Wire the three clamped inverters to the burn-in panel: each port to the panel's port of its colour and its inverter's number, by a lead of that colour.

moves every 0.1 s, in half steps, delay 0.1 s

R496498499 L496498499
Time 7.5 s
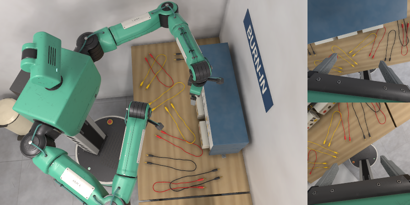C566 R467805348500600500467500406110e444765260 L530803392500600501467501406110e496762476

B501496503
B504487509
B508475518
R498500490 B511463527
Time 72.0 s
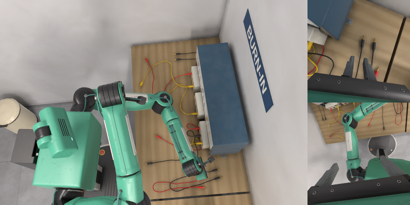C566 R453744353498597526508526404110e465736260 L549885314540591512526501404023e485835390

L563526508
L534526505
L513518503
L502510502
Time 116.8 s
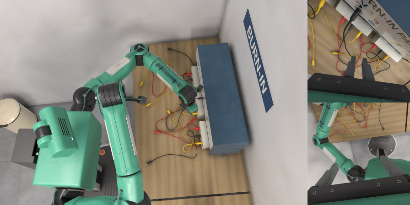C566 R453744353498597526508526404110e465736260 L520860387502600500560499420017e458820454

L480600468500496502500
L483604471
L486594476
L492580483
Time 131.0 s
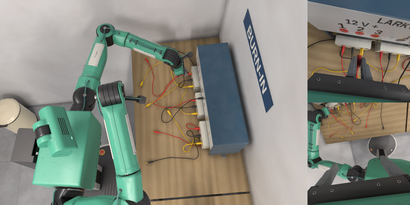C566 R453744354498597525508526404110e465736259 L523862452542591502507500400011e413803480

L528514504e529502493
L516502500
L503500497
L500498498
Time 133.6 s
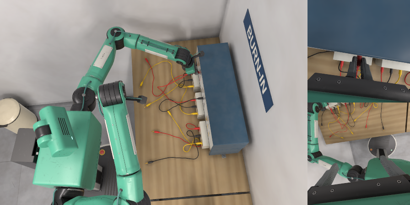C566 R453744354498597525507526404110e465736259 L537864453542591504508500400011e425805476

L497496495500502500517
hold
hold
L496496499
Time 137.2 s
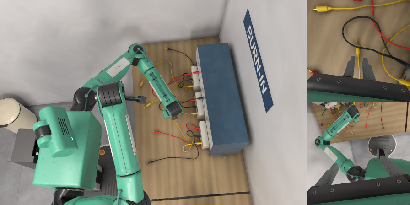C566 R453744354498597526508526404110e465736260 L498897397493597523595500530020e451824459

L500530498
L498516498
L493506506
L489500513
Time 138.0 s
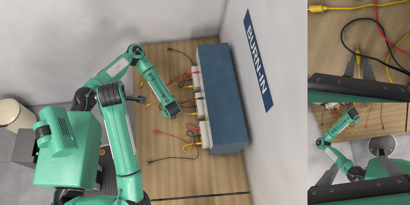C566 R452744354498597525508526404110e465736260 L495901402493597523595500530020e446825462

L492498510
L497498503
hold
hold
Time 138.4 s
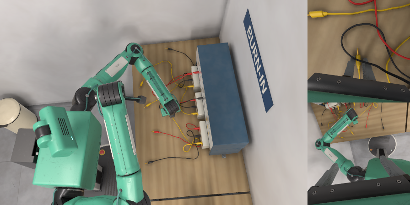C566 R453744354498597525508526404110e465736260 L494902404493597523595500530020e445824463

L498498498500502500500e504494499
L498498498500502500480
hold
hold
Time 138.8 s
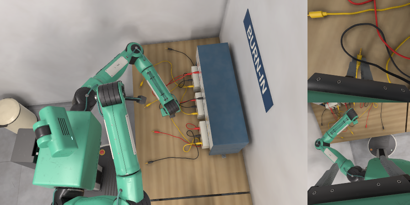C566 R453744354498597525508526404110e465736260 L494902404493597523596500530011e445824463

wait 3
L504498491
L508498482
L511498477
L513496475
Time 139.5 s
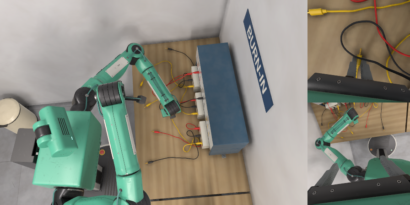C566 R453744354498597525508526404110e465736260 L496902402493597523596500530011e448825461

L514496472
L514496472
L513496475
L510494479
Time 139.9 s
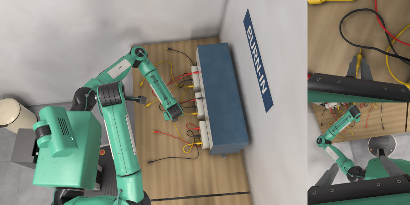C566 R453744354498597525508526404110e465736260 L499901396493597523596500530011e452826457

L503488487
L499478494
L499454496
L500430492e509472502
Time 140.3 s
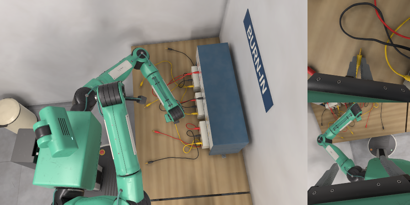C566 R453744354498597525508526404110e465736260 L500898394493597523596500529011e453825456

L503408485500502500500e515462501
L505396478498508500500
L513406468496524501500
L524426460494540501500
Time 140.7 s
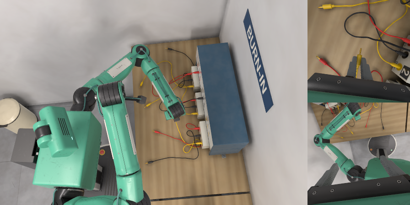C566 R453744354498597525508526404110e465736260 L502878391494597522597500525011e457818456

L532448450492560502500
L538464442490574502500
L540472440492580500500e536484467
L540474440493582497500
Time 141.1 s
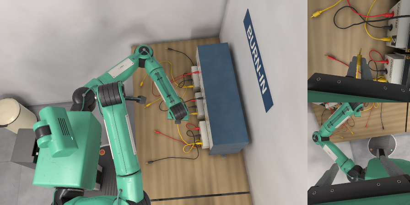C566 R453744354498597525508526404110e465736260 L509868380502599517597502478011e464814450

L539474438495582497500
L539474438497582495500
L542472439500580492500e529486467
L542474441502580491500e529480467
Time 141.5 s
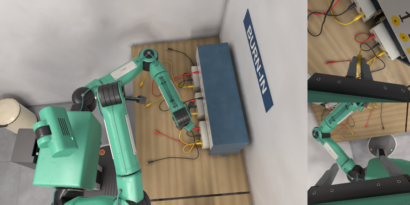C566 R453744354498597525508526404110e465735260 L519863367513599509566499425011e471811443

L542486449504576491500
L544500459504568491500
L546512477505550493500
L543520490503532495500
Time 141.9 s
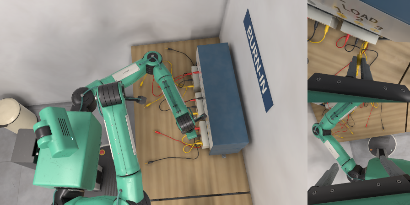C566 R453744354498597525508526404110e465736260 L529861357522598503519499402011e475810437

L530516497501516496500
L516508498502506498500
L506502499
hold
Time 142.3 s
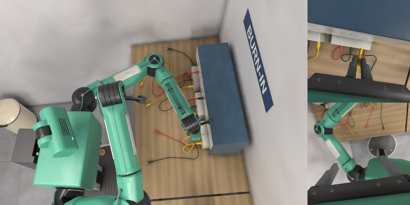C566 R453744354498597525508526404110e465736260 L535865357524597502508500400011e476811436

hold
hold
L510496500
L523496501
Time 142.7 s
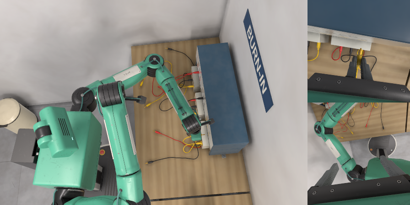C566 R453744354498597525508526404110e465736260 L536865357524597502508500400011e476811435

L522496499
L518496500
L518496500
L520498499e508494488
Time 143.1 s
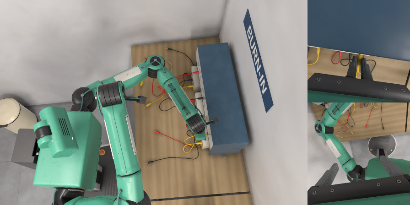C566 R453744354498597525508526404110e465736260 L541864357523597502508500400011e477811433

L527498500
L535498500
L529498502500500498500
L523498501
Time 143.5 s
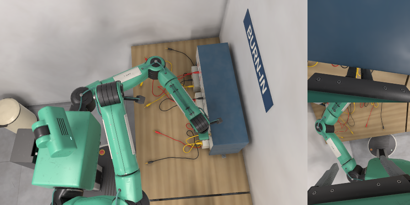C566 R451744354498597525508526404110e465736260 L545864357521598502508500400011e479811431

L506498501
L496498499
L494498499
hold
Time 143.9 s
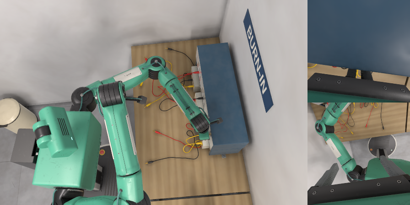C566 R453744354498597525507526404110e465736260 L545864357523597502508500400011e478811432

hold
hold
L495496497500500500517
hold
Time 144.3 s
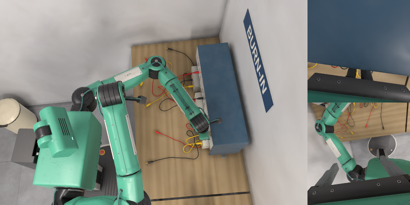C566 R453744354498597526508526404110e465735260 L545865357523597502508500400011e478811432

hold
L498498498
L498498498
L496492499
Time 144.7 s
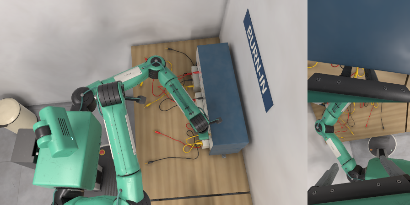C566 R452744354498597525508526404110e465735260 L544864357523597501508500400028e478811432

L489482498502504500500
L481470496505516503497
L470462496508532506500
L460464497512552509500
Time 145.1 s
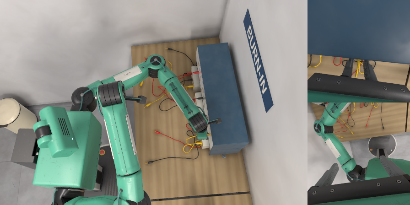C566 R453744354498597525508526404110e465735260 L541859357521598502495503400025e478808433

L452474499515568513497e500476502
L448486504516576517500e497480507
L445498509516578517500e494486512
L439508512514580517500e491498514
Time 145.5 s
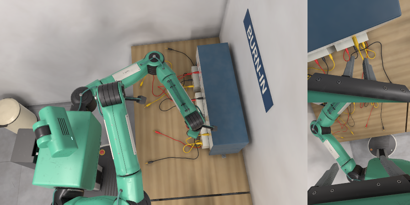C566 R453744354498597525508526404110e465736260 L530856358512599504443510418022e477804436

L438510514510580518500e489496517
L436514515508580519500
L438512514506580519500
L440510514504582520500
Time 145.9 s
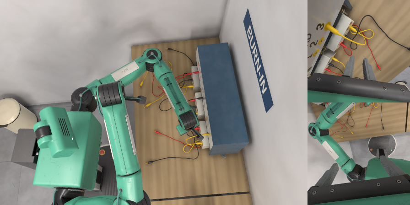C566 R453744354498597525508526404110e465736260 L517859362501600507406503466022e474803440

L438514514502582520500
L438514514499580521500
L438512514497580521500e487506515
L440510514495580522500e489504513
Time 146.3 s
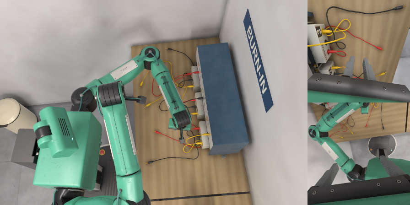C566 R453744354498597525508526404110e465736260 L503862365490599509404488526022e470805444

L440512514495580522500e490506510
L438514514493578522500e489508513
L440516514489578523500
L447522512487576523500
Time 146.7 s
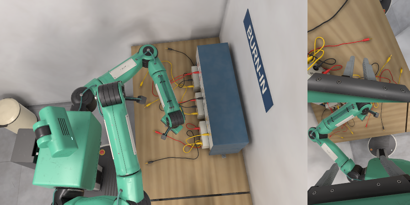C566 R453744354498597526508526404110e465736260 L491866368480597512439478576022e467807447

L453532511485574524500
L459542507483574524500
L464548506481576525500
L470552505479576525500e499528496
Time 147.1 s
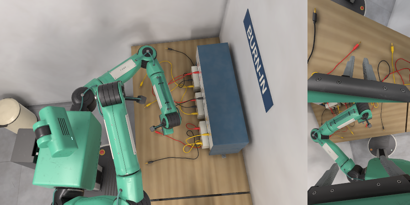C566 R453744354498597525508526404110e465736260 L482875371469594514494483598022e466813448

L473554506477570526500e499524496
L476554503482554519500
L484552502486536511500
L492542500493518506500
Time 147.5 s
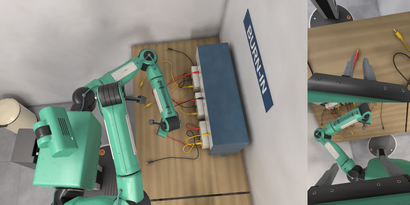C566 R453744354498597525508526404110e465736260 L477887372461591516536498593022e465819447

L496528499498506502500
L498512498
hold
hold
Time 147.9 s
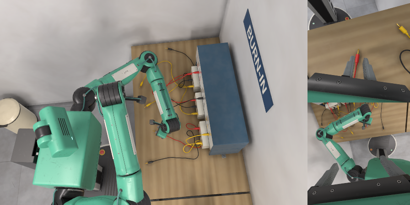C566 R453744354498597525508526404110e465736260 L477891372461590517538500592022e465821447

L498512498
L495528497500498498500
L493540497
L495544497500498500500
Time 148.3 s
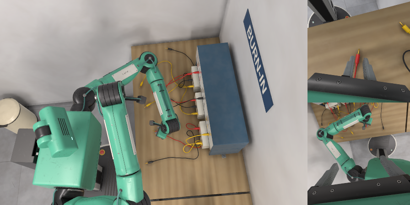C566 R453744354498597525508526404110e465736260 L476896372461591516537500593022e465823446

L497534497500498500500
L498520498500498498478
L498506498500500498500
L498500498
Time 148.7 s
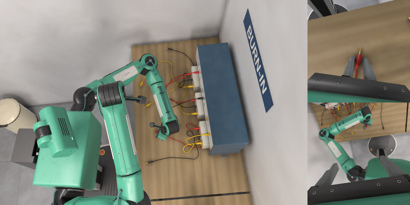C566 R453744354498597525508526404110e465736260 L476902372461591515537500593011e464826446

hold
L498498498
L498490498
L498480498502496500500
L500462498507484494500
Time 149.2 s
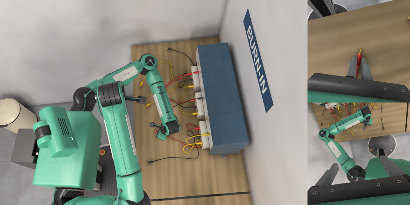C566 R453744354498597525508526404110e465736260 L476901372461591516536500593011e464825446

L500444498511468487500e499470513
L500432500517450478500e494462520
L501428504520434473500e489464523
L507434515520426473500e482464529
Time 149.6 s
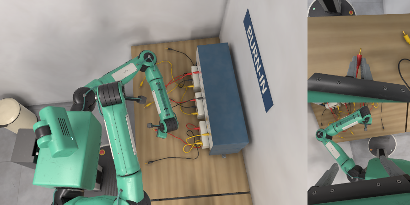C566 R453744354498597526508526404110e465736260 L477889372469594514507487599011e463818450

L519446530519424473500
L531460546516422472500
L536472559514424472500
L541474564510424473500
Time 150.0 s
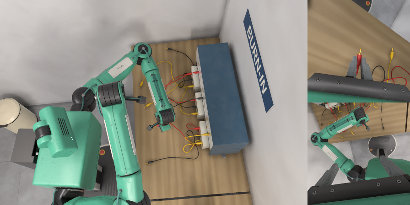C566 R453744354498597526508526404110e465736260 L482878380482598512449480584011e455812459

L542476566508422472500
L542476566506420472500
L542476566502420473500
L542476566500418473500
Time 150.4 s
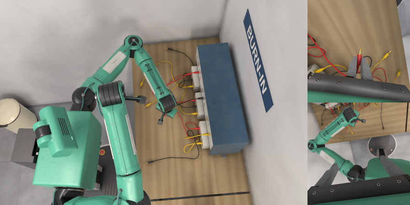C566 R453744354498597526508526404110e465736260 L491873395496599510408492539011e442809468

L542476566496418474500e451482528
L542474566494418475500
L541474564490420476500
L542476566488422476500
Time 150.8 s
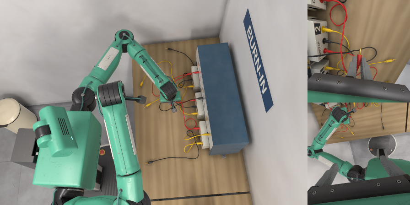C566 R453744354498597526508526404110e465736260 L501868410509599508403511478011e431806474

L542476566486422476500
L542476566483422477500
L541474564480424476500
L541474564478424476500
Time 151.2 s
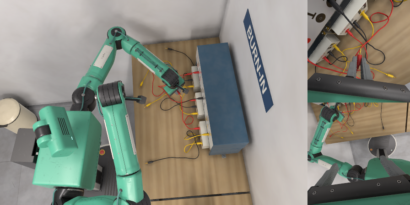C566 R453744354498597526508526404110e465736260 L510864425523597506435520427011e422804477

L541476564474424477500
L544486558472430478500
L548500547473436480500
L547514528480452486500
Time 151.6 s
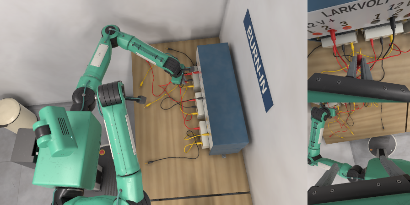C566 R452744354498597525508526404110e465736259 L520860438537593503486509401011e418804478

L544520513486468491500e523504495
L531516501493484495500
L518504498497494497500
hold
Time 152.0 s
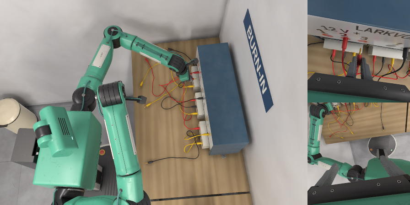C566 R453744354498597525508526404110e465736260 L529864441541591503507500400011e422805477

L498496498
hold
L500498498
hold
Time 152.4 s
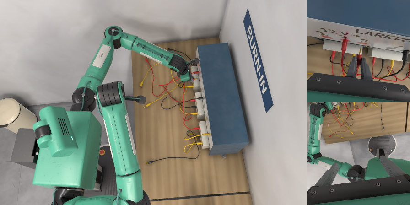C566 R452744354498597525508526404110e465736260 L529864442542591503508499400011e422805477

hold
hold
hold
hold
L503498497
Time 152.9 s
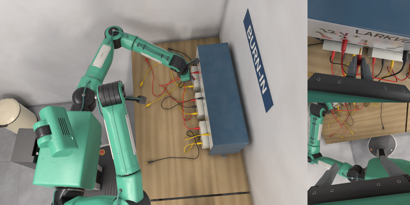C566 R453744354498597525508526404110e465736260 L529864442542591503508499400011e422805477

L511500495500500502500
L516500496
L514498499
L516496500
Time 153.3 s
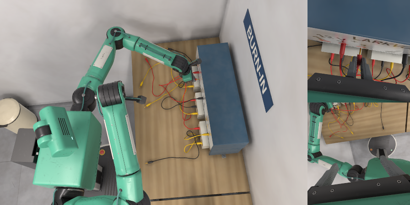C566 R453744354498597525508526404110e465736260 L533865441541591503508500400011e425805476

L521496501
L529496500
L535496500502500498500
L527496502
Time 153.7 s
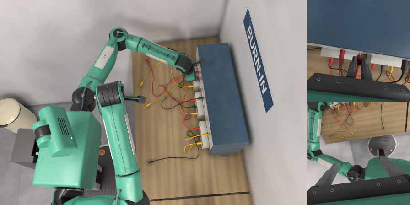C566 R452744354498597526508526404110e465736260 L537865442539592503508500400011e430806474

hold
L504496501
L494496499
L493496497
